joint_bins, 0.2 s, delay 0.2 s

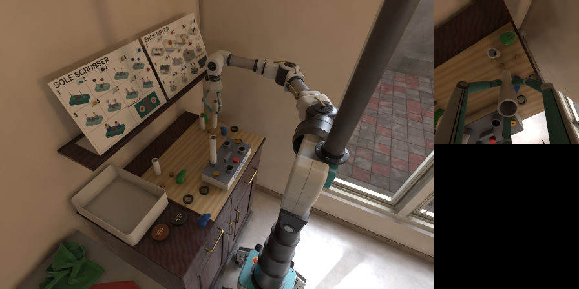R joints 82 62 -79 70 -95 92 -23, 581 -461 186, 1 0 -100, -87 -50 -1, 25, tips 0 -18 197, 16 10 198, -17 11 199. Torso joints 498. Base. Camera 44 551 1019, 33 -64 -69, -89 -46 0

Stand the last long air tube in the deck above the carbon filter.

133 138 127 163 135 134 154 15 128 128 128 128 128 128 128 128 128 127 128 128 128
